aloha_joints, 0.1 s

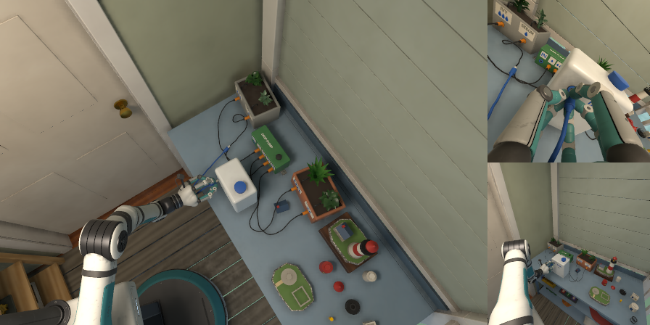R joints -66 70 95 58 -68 95, 496 505 168, 95 21 -23, 14 -94 -30, 10, tips 0 -13 145, 15 -5 143, 5 13 146, -7 10 143, -10 -5 144. Torso joints 874. Base. Camera 555 113 1474, 7 32 -95, 95 -31 -4
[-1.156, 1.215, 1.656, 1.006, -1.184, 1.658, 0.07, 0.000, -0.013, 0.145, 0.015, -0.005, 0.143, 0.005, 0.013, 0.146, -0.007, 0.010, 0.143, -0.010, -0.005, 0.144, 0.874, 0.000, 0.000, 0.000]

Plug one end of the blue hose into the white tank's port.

[-1.151, 1.216, 1.654, 1.001, -1.186, 1.659, 0.00, 0.001, 0.004, 0.135, -0.003, 0.000, 0.131, -0.004, -0.012, 0.128, 0.004, -0.001, 0.132, 0.007, 0.004, 0.131, 0.874, 0.000, 0.000, 0.000]
